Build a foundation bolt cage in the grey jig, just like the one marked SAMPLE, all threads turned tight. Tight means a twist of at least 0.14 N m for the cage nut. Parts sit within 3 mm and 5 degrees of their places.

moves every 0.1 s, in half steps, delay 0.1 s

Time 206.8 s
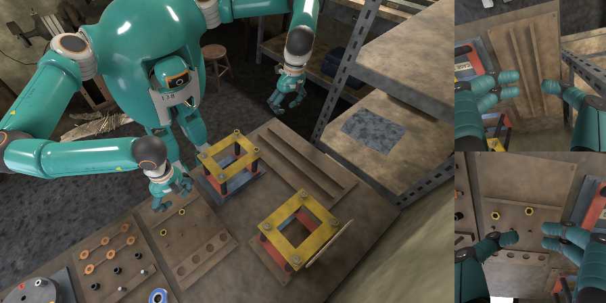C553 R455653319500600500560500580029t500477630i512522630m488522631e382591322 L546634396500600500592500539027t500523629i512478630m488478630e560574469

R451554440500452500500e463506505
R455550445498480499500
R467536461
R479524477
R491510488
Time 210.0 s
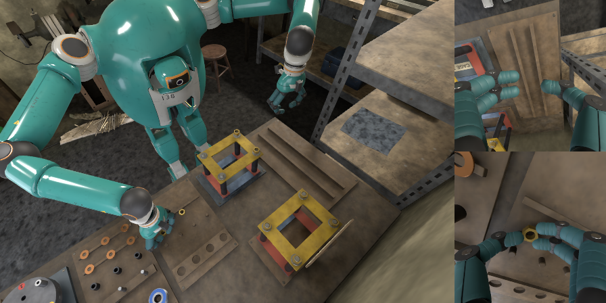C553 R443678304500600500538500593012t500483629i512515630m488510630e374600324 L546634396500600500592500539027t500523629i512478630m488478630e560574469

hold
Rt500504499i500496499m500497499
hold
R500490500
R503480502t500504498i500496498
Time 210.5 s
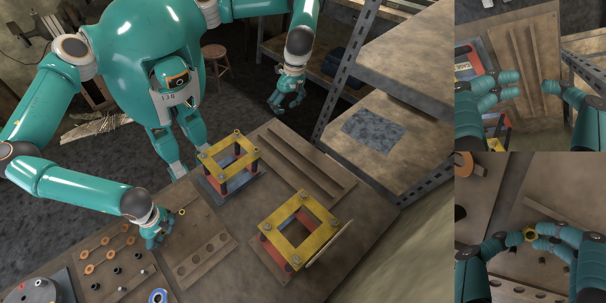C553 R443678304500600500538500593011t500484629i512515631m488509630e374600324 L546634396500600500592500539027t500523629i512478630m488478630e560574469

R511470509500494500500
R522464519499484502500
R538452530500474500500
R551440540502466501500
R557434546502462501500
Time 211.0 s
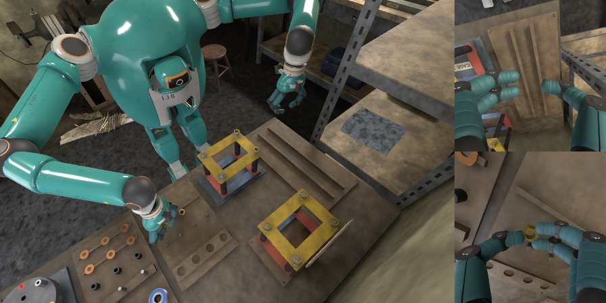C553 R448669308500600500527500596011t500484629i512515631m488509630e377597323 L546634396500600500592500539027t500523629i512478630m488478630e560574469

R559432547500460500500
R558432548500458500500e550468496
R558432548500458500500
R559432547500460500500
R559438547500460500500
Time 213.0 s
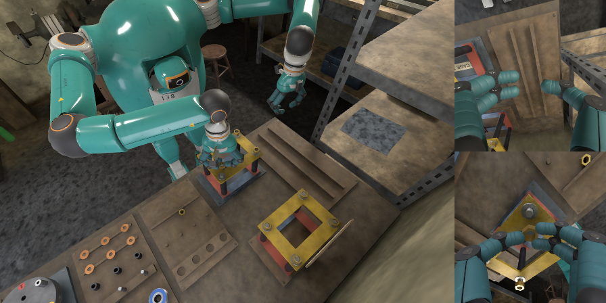C553 R491640342500600500401500510011t500484629i512515631m488509630e418586328 L546634396500600500592500539027t500523629i512478630m488478630e560574469

R498508478
R498512471
R497514477
R498512487
R500512496
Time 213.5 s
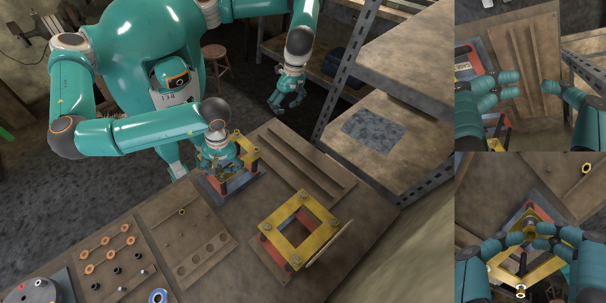C553 R491642338500600501401500511011t500484629i512515631m488509630e417587327 L546634395500600500592500539027t500523629i512478630m488478630e561574469

R502508501497524501500
R502504501499570502500
R503500499500604500500
R501500498500614500500
R501502498500614500500t500504498m500497498e500500500
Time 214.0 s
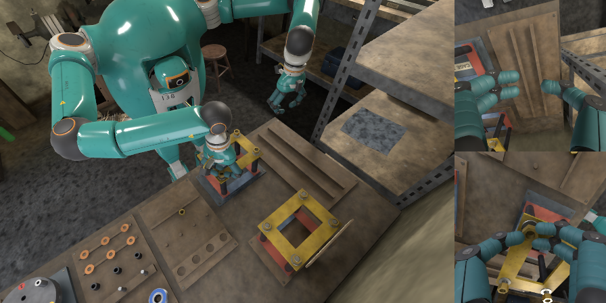C553 R491644337500600500415500553011t500484629i512514630m488509630e418588328 L546634396500600500592500539027t500523629i512478630m488478630e560574469

R501502498500614500500t500505498i500495498
R501500498500614500500m500496498
R500500500500614500500
R500500500500614500500
R498500499500614500500e497502501
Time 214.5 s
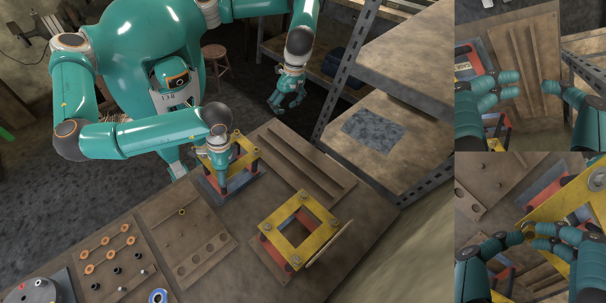C553 R491644337500600500507500600011t500484629i512514630m488509630e418590328 L546634395500600500592500539027t500523629i512478630m488478630e561574469

R498500499500614500500
R498500499500614500500
R500502500500614500500
R500502500500614500500e498504499
R497500501500614500500
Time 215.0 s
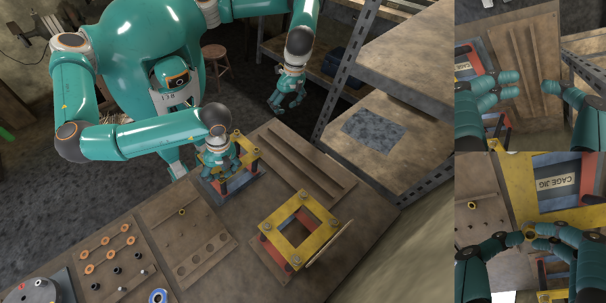C553 R491644336500600500591500541011t500484629i512514630m488509630e417591328 L546634395500600500592500539027t500523629i512478630m488478630e560574469

R497500501500614500500
R499500502500614500500
R499500502500614500500
R499502502500614500500e500504500
R499502502500614500500
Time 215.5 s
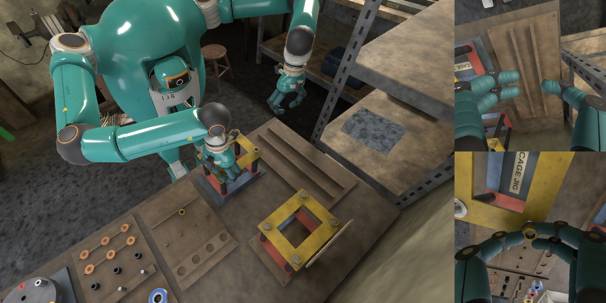C553 R491644336500600500580500439011t500484629i512514630m488509630e417593328 L546634395500600500592500539027t500523629i512478630m488478630e560574469

R499500502500614500500
R501500503500614500500
R502502501500614500500
R502502501500614500500e501506503
R502502501500614500500
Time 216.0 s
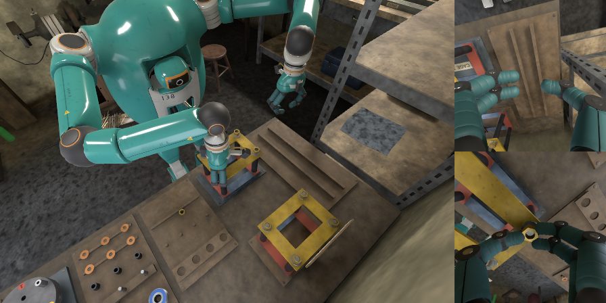C553 R490644337500600500484500401011t500484629i512514630m488509630e417596329 L546634396500600500592500539027t500523629i512478630m488478630e560574469

R502502501500614500500
R502502501500590500500
R500500500500544500500
hold
Ri500496498m500498499
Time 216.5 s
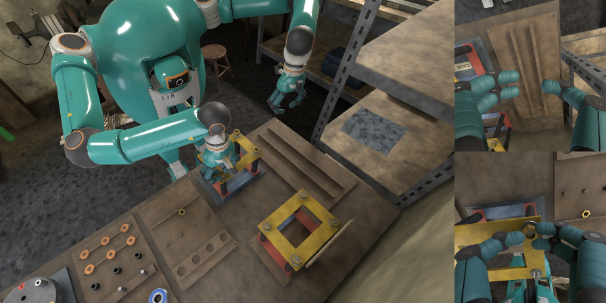C553 R491644337500600500416500445011t500484629i512514631m488509630e418598329 L546635396500600500592500539027t500523629i512478630m488478630e560574469

Rt500504498i500497499
Rt500502499i500498499m500499499
Rt500499500i500499500m500499500
Rt500498500i500501500m500501500
Rt500497500i500503500m500503500
Rt500496500i500504500m500505500
Ri500504500
Rt500499500i500501500m500504500
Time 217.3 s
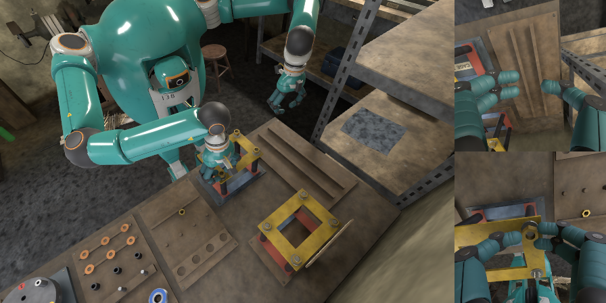C553 R491644337500600500416500445018t500480630i512518631m488512630e418598329 L546634396500600500592500539027t500523629i512478630m488478630e560574469

Rm500505500
Rt500501500
hold
R500492500 L496500495
R500476500m500501500 L488502484
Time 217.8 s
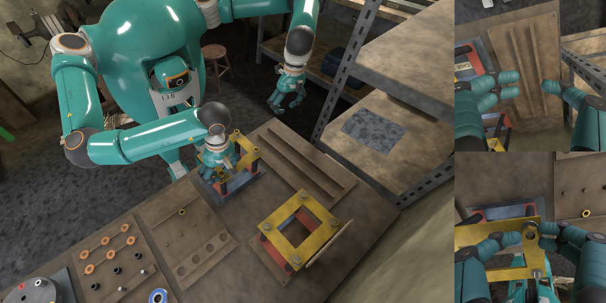C553 R491644337500600500416500445021t500480629i512518631m488518630e418598329 L546634395500600500592500539027t500523629i512478630m488478630e560574469

R497466498500488500500t500496500i500504500m500505500 L475502468
R490466494500464500500 L461502451
R481476489500438500500t500497500 L451504436
R477488487500416500500 L444506428
R475496488500404500500e475486488 L442504424
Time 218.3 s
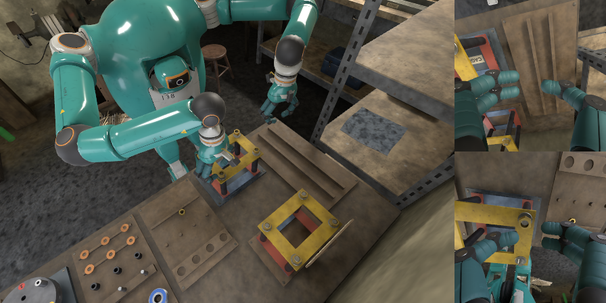C553 R488637336500600500440500420029t500477629i512522631m488522630e416594328 L536635383500600500592500539027t500523629i512478630m488478630e559576457

R475500488500400500500 L442504427
R474500485500400500500 L443504429
R473502487500400500500 L447504434
R475504488500400500500 L458502444
R475508488500400500500 L470502463
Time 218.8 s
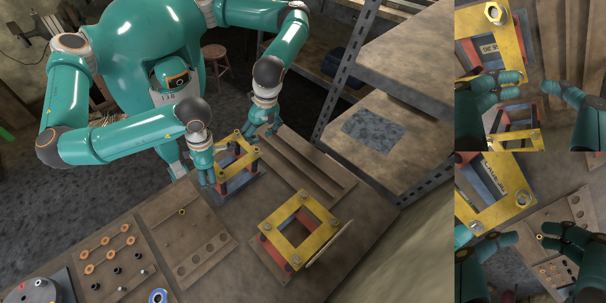C553 R481637332500600500529500404029t500477629i512522631m488523630e408592325 L521636364500600500592500539027t500523629i512478630m488478630e550578434

R475510488500400500500 L484502480
R476510486499402502500
R470524483499406502500e467498493 L498500499
R459544479500408500500 L500500500
R448564473500408500500
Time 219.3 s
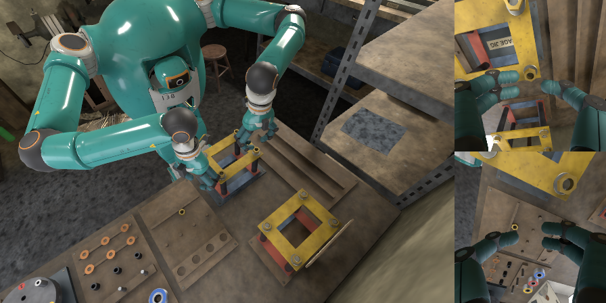C553 R473642328500600500594500465029t500477629i512522631m488523630e400592323 L518637360500600500592500539027t500523629i512478630m488478630e546579429

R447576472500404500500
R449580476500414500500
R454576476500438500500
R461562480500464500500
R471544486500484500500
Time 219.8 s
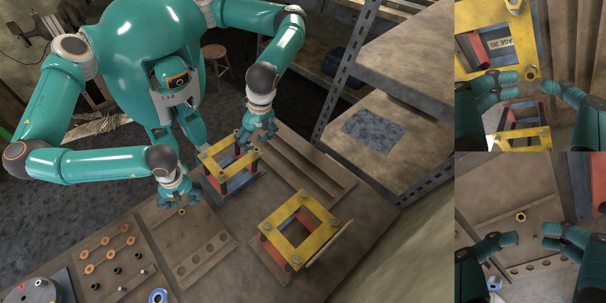C553 R459662321500600500593500536029t500477629i512522631m488523630e386599323 L518637360500600499592500539027t500523629i512478630m488478630e546579429

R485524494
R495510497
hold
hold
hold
